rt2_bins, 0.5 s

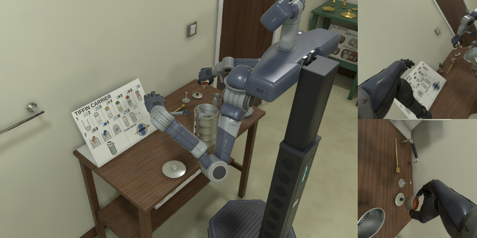R 588 -227 138, 37 -41 -84, 74 67 0, 23, tips 15 19 124, 15 71 125, 6 44 64, -10 42 57, -22 42 51. L 375 363 356, 41 -28 -87, -71 50 -50, 96, tips 15 28 114, 21 -121 115, 4 -122 116, -13 -122 112, -28 -118 91. Base. Camera -492 1180 1255, 53 -58 -62, -74 -67 0

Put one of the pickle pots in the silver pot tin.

0 78 196 166 129 127 171 232 128 128 128 128 128 128 128 129 127 128 128 128 128 128 128 128 128 128 128 128 128 0 128 128 128 128 128 128 128 128 128 128 128 128 128 128 128 128 128 128
